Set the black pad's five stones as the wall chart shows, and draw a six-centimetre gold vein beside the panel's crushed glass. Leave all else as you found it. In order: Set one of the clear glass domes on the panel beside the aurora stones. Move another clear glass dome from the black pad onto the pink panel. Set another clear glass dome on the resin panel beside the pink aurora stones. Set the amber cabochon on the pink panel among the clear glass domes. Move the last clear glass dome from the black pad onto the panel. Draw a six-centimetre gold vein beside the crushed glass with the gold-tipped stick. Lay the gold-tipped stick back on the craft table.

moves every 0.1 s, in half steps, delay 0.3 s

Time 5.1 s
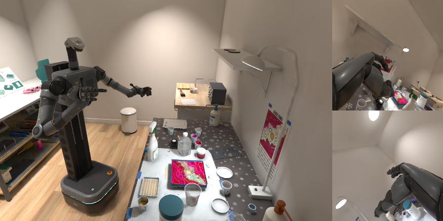C524 R417582484599493489488474404096t517487622i529606624m506607625r482607621e313658509 L464637632518518403412546492014t517476607i526434609m506456575r487460567e358638721

L525520570538474493500t500499501i500497501m500500501r500500501e469516486
L516522572542478494500e467516486
L505524573545484495500e467516484
L493526571547490497500i500499500e465516483
L484528568548496500500e465516483
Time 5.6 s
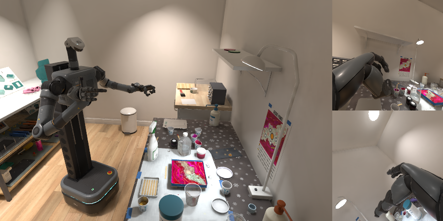C524 R417582484599493489488474404096t517487622i529606624m506607625r482607621e313658509 L473642651543544421419557488011t517473607i526436609m506456575r487460566e351641719

L479532571550502500500e468514482
L471532571550506500500e468510482
L463530566549512498500e469508484
L457526560545518497500e471508485
L452520555542522498500e473506486
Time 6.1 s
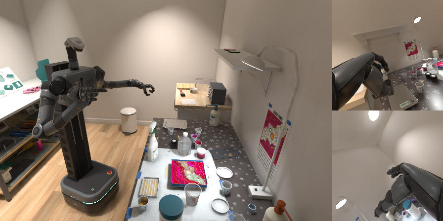C524 R417582484599493489488474404096t517487622i529606624m506607625r482607621e313658509 L470651671547572449420559510012t517474608i526434609m506456575r487460567e342645715

L451514546539524497500e475504486
L451510539533526493500e477502487
L452506534529526492500e479502487
L456504529528526492500e481502488
L462502522524524490500e484502489
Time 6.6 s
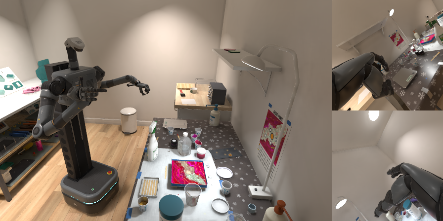C524 R417582485599493489488474404096t517487622i529606624m506607625r482607621e313658509 L457658687543586473428551547012t517474608i526434609m506456575r487460567e333647710

L467500519517520491500e486500492
L473498515513518491500e489500495
L480498513512514495500e493500496
L486498511507508496500e494498498
L494498507e496498499
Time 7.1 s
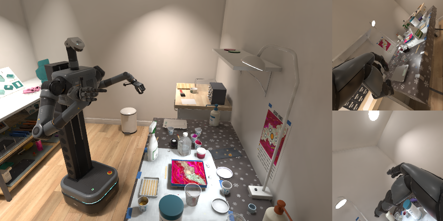C524 R417582484599493489488474404096t517487622i529606624m506607625r482607621e313658509 L445658694547587482445544571012t517474608i526434609m506456575r487460567e328647706

L497500503
hold
hold
L500500500502500501500
B505500498
B515500492
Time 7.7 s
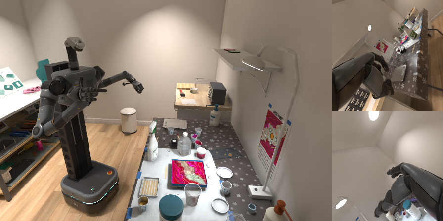C524 R417582484599493489488474404096t517487622i529606624m506607625r482607621e313658509 L443658696548586484451542576012t517474608i526434609m506456575r487460567e326647705

B528500485
B540499478
L511502493 B550499473
R506504493 B557498470
B561498469
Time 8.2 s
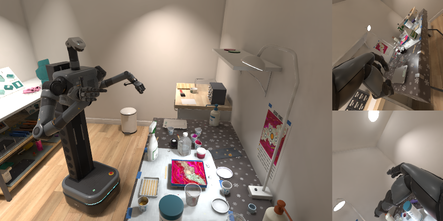C524 R418581481599493487486473405096t517487622i529606624m506607625r482607621e316658507 L449658691548586483452542577012t517474608i526434609m506456575r487460567e334647703

L501500498 B560498469
R498500499 B558498472
B553499474
B544499479
B532499484
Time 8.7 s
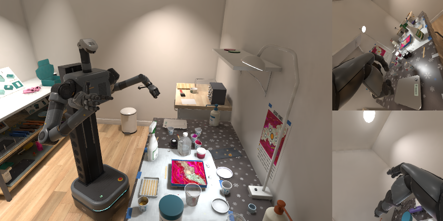C524 R432582455597493476475474407096t517487622i529606624m506607625r482607621e331658494 L486658661545586478461541582012t517474608i526434609m506456575r487460567e372647687

R494496505 L494498505 B519500490
B508500497
B508500494
B518500484
B530499473
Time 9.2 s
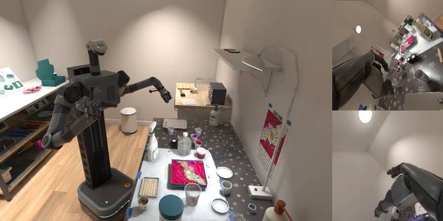C524 R439583437595494469468474409096t517487622i529606623m506607625r482607621e341658484 L509658638543587475468541585012t517474608i526434609m506456575r487460567e396647673

R512510487 B540498465
L507502490 B549498458
B556498454
B561497450
R498500499 L501500498 B564497446
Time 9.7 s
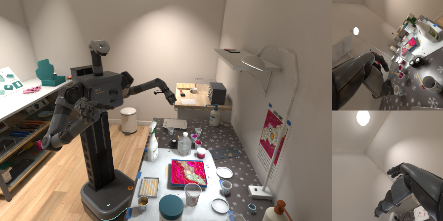C524 R437582426592493462461474412096t517487622i529606623m506607625r482607621e344658479 L521658621542586471474542587012t517474608i526434609m506456575r487460567e412647663

B564497446
B562497448
B559497450
B553497456
B545498464
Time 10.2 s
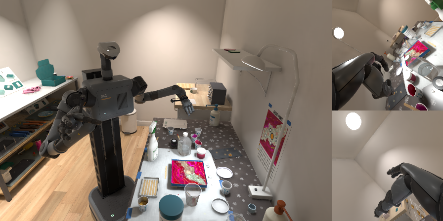C524 R430582394583493445445474421096t517487622i529606623m506607625r482607621e349658464 L551658569535586464491541591012t517474608i526434609m506456575r487460567e452647632

L497498503 B535499473
B525499482
R498496508 L497498510 B513499490
hold
R498496508
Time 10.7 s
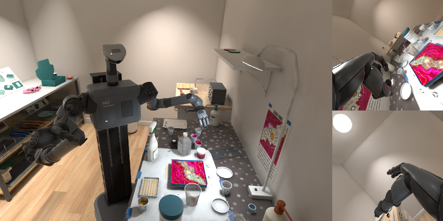C524 R419583368573494432433474430096t517487622i529606623m506607625r482607621e350658451 L567658522529587459506541591012t517474608i526434609m506456575r487460567e479647601

hold
hold
hold
hold
R499498502
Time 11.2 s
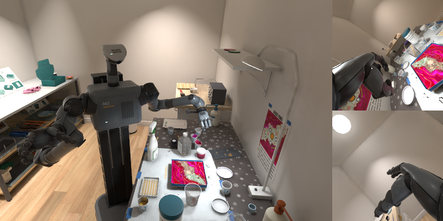C524 R418582367572493431432474432096t517487622i529606623m506607625r482607621e351658449 L568658519528586458507542591012t517474608i526434609m506456575r487460567e481647597

hold
hold
hold
L511500505500500494500 B500500500
L523504515502500486500
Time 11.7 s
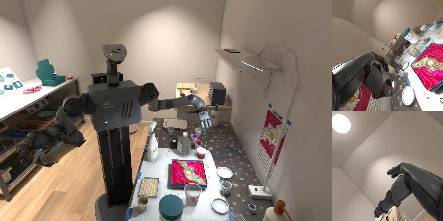C524 R418582366572493431432474432096t517487622i529606623m506607625r482607621e351658450 L568658518528586458508541591012t517474608i526434609m506456575r487460567e481647597

L532532524504500478500
L539564529508500473500
L543580530514498475500
L548582529520496481500
L549580531525492493500
